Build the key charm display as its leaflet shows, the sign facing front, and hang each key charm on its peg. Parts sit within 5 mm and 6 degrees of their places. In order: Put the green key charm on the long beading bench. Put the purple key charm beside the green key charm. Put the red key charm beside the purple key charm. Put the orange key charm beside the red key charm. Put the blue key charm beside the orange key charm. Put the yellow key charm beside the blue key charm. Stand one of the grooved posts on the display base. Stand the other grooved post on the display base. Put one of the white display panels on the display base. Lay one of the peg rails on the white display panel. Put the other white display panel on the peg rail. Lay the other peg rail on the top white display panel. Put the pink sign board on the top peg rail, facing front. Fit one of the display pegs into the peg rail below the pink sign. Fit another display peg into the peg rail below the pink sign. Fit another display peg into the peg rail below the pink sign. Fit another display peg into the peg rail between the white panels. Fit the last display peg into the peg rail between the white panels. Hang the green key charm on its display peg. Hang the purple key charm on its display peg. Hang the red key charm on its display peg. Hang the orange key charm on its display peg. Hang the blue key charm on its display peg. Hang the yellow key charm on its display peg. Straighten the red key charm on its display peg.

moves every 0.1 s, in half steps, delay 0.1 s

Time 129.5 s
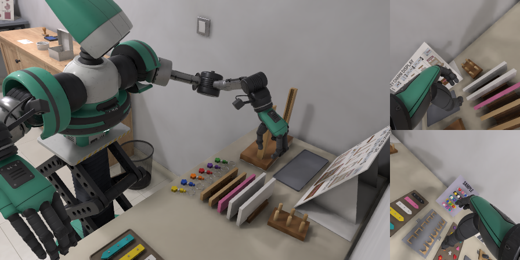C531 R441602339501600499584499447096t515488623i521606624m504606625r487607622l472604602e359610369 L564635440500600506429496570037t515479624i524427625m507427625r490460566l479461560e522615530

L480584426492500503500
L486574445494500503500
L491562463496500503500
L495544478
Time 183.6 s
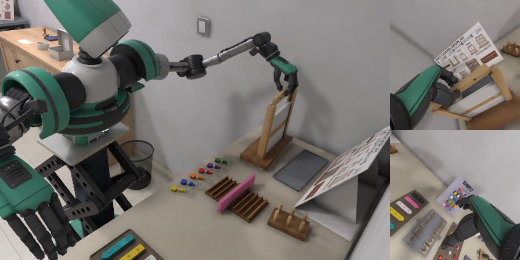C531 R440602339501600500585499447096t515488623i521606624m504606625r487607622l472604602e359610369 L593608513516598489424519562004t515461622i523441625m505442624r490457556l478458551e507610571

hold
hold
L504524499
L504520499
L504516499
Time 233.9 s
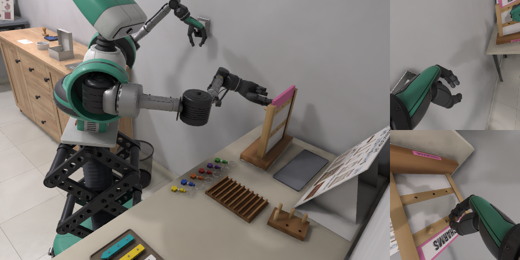C531 R583623522579499439550558565002t515537624i524553626m506556625r490543556l478542551e506603458 L509598629507600498401507492021t515471624i524435625m507435625r490460566l478461559e420609638

hold
R499500498501498502500
R499500496503494503500
R500502494503494503500
R504502492503496503500
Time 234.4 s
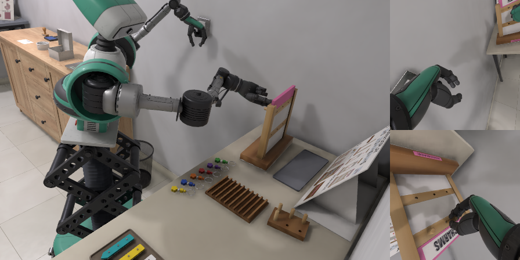C531 R583624522581501441548557567002t515537624i524553626m506556625r490543556l478542551e506603456 L509598629507600498401507492021t515471624i524435625m507435625r490460566l478461559e420609638

R507500491503498501500
R508498493
R509500495
R508500493
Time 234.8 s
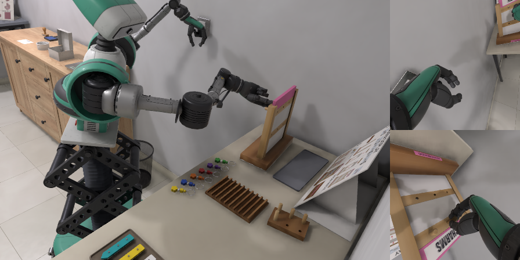C531 R584624520582502442546557568002t515537624i524553626m506556625r490543556l478542551e506603455 L509598629507600498401507492021t515471624i524435625m507435625r490460566l478461559e420609638

R509500490
R509500490
R508500493
R505500496
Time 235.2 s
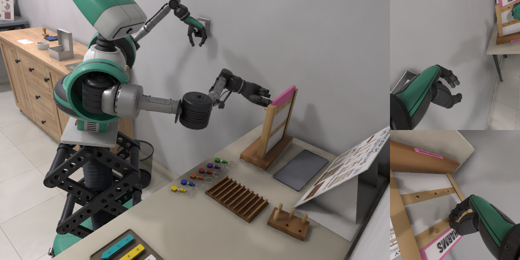C531 R586624519582502442546557568002t515537624i524553626m506556625r490543556l478542551e506603454 L509598629507600498401507492021t515471624i524435625m507435625r490460566l478461559e420609638

R503500497
R503500497
hold
hold
Rt500506498i499498499m500496498
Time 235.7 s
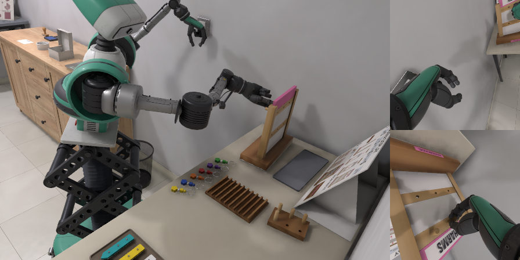C531 R587624519582502442546557568002t515537624i524553626m506555625r490543556l478542551e506603454 L509598629508600498401507492021t515471624i524435625m507435625r490460566l478461559e420609638

Rt501500500i500501500m500499500
Rt500499500m500501500
Rt500499500i500502500m500502500
Rt500498500i500502500m500503500
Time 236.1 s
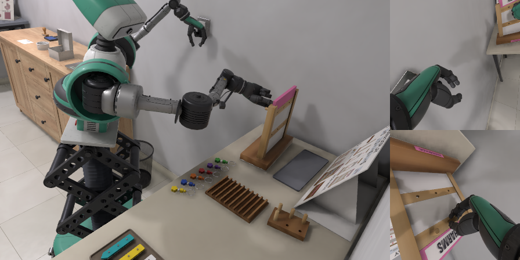C531 R587624518582502442546557568005t515535624i524554626m506557625r490543556l478542551e506603454 L509598629507600498401507492021t515471624i524435625m507435625r490460566l478461559e420609638

Rt500498500i500503500m500503500
Rt500492500i500511500m500508500r500500503l501498502
Rt500494500i500510500r500499504l500499503
Rt500496500i500507500m500505500r500498507l501498506
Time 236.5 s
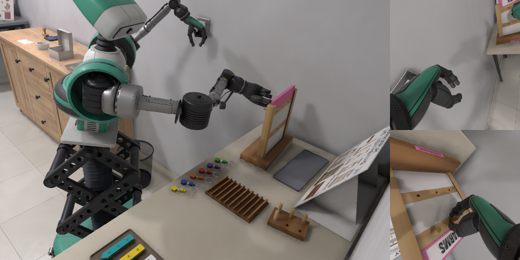C531 R587624518582502442546557568020t515529624i524563626m506564625r490542558l478541553e506603454 L509598629507600498401507492021t515471624i524435625m507435625r490460566l478461559e420609638

Rm500501500l500500504
R496500501r500501503l500500502
R493500505r500500502l500500502
R486498509r500500502
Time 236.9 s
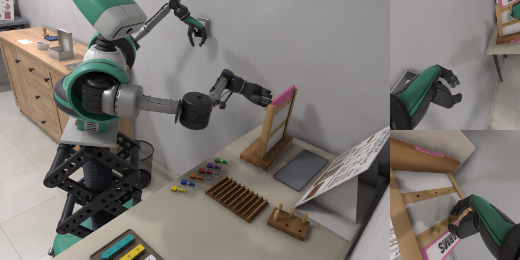C531 R587624519582502442546557568022t515528624i524565626m506565625r490542563l478540557e506603454 L509598629507600498401507492021t515471624i524435625m507435625r490460566l478461559e420609638

R476498517r500499503
R465498515504502501500r500500501l501500501
R453500506511508500500r500499501
R445502488518516502500e499504485
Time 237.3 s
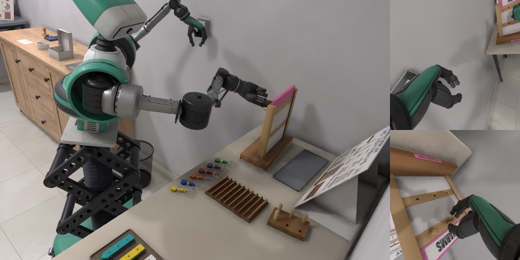C531 R580624521581504441547555569022t515528624i524565626m506565625r490541566l479540559e506604454 L509598629507600498401507492021t515471624i524435625m507435625r490460566l478461559e420609638

R437504465526522501500l500499501
R435504442537528502500
R430502423546536503500
R432500416548540504500
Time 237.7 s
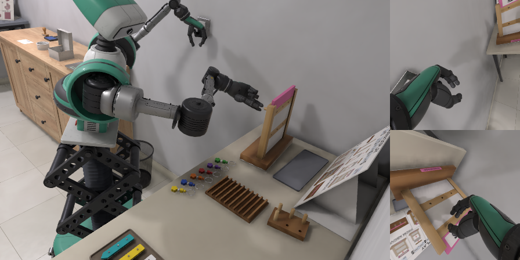C531 R567625510569521431559539571022t515528624i524565626m506565625r490540566l478539560e505607445 L509598629507600498401507492021t515471624i524435625m507435625r490460566l478461559e420609638

R435496417548540504500
R448494419547540502500
R466496416550542503500e476516438
R488508407550542503500
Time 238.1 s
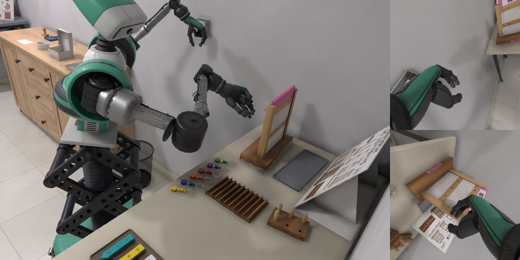C531 R555626494549548427576518562022t515528624i524565626m506565625r490540566l478539560e500612432 L509598629508600498401507492021t515471624i524435625m507435625r490460566l478461559e420609638

R511520394548542504500
R526532382548540504500
R534538375550540503500
R536542373549540502500e435506417
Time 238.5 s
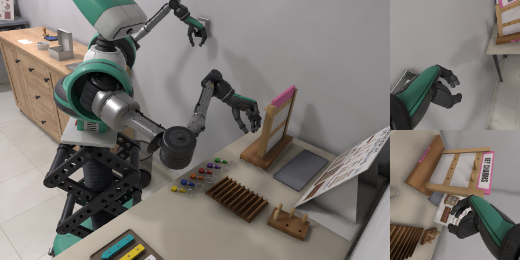C531 R559632471527573438591502542022t515528624i524565626m506565625r490540566l478539560e491616415 L509598629508600498401507492021t515471624i524435625m507435625r490460566l478461559e420609638

R535542371547540502500e435496423
R535540371547538502500
R535542371550538503500
R537542370549538502500
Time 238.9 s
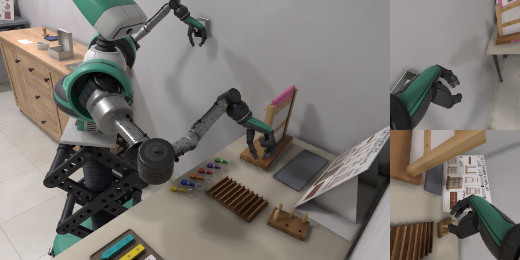C531 R566642446511592461599494515022t515528624i524565626m506565625r490540566l478539560e478615401 L509598629508600498401507492021t515471624i524435625m507435625r490460566l478461559e420609638

R535544371547538502500
R531546379545536501500
R526550393540532501500
R521550416530524500500
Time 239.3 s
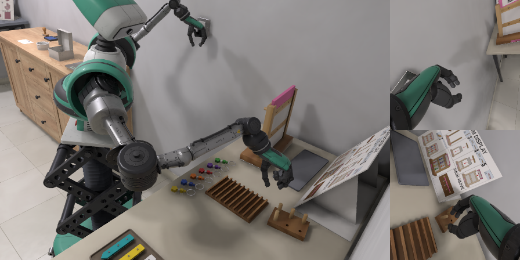C531 R572652423503600491599496488022t515528624i524565626m506565625r490540566l478539560e469614395 L509598629508600498401507492021t515471624i524435625m507435625r490460566l478461559e420609638

R515546442522516501500
R510536467513510500500
R504526486
R499514496500502500500
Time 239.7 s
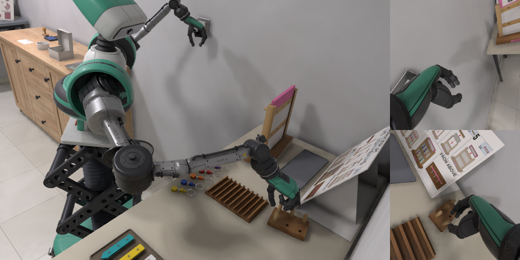C531 R575659415502600502598498480022t515528624i524565626m506565625r490540566l478539560e468615395 L509598629507600498401507492021t515471624i524435625m507435625r490460566l478461559e420609638

hold
R500500500
hold
hold
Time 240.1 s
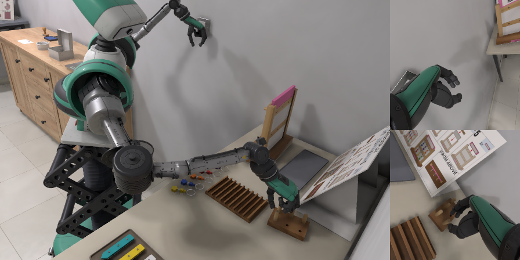C531 R575660415502600501598498480022t515528624i524565626m506565625r490540566l478539560e468615395 L509598629507600498401507492021t515471624i524435625m507435625r490460566l478461559e420609638

hold
R499506503
R499514503499502503500e503498501
R497530503
R499536503
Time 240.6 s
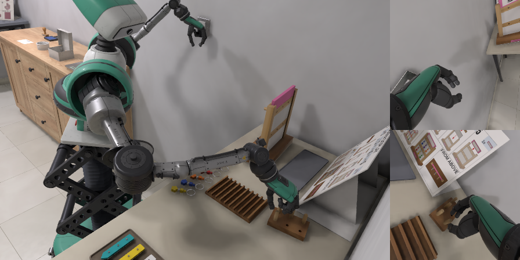C531 R575663415501600501598499479022t515528624i524565626m506565625r490540566l478539560e468615395 L509598629508600498401507492021t515471624i524435625m507435625r490460566l478461559e420609638

R499534503
R500520500498500501500
R500510500
hold
